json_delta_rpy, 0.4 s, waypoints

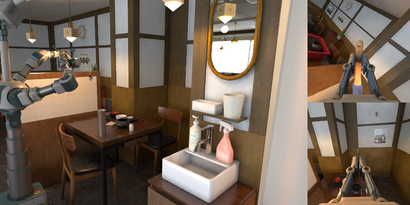R 562 -103 699, 98 18 11, 18 -98 -1, 2. L 616 621 768, 65 76 9, 56 -55 62, 16. Base. Camera -193 -1904 728, 62 76 -20, 78 -63 1

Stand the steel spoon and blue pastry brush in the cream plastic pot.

{"right": {"position": {"x": -0.8, "y": -0.5, "z": 0.4}, "grip": 0.00}, "left": {"position": {"x": -12.5, "y": -97.8, "z": -4.1}, "rotation": {"roll": 14.4, "pitch": 12.4, "yaw": -12.8}, "grip": 0.00}}
